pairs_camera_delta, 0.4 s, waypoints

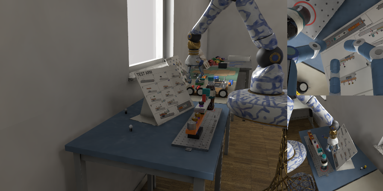R 283 -87 1407, 1 97 25, -98 -5 21, 33, tips 0 -25 146, 22 13 146, -21 12 146. Base. Camera 445, -2 -97 -24

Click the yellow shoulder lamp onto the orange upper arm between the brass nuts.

position x=+0 y=+0 z=+0 thumb thumb_x=+0 thumb_y=+1 thumb_z=+0 index index_x=+0 index_y=+0 index_z=+0 middle middle_x=+0 middle_y=-1 middle_z=+0 | base forward=+40 left=-29 turn_left=+0.1
